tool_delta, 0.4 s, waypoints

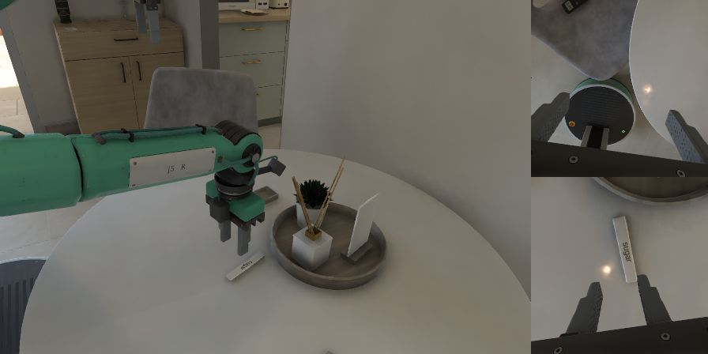R -37 483 522, 0 100 0, 71 0 -71, 40. L -283 193 950, 0 100 0, 50 0 -87, 110. Camera 1308, 3 54 84, 100 -5 0

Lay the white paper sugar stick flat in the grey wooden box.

R510511524499501497500 L500500500500500500500
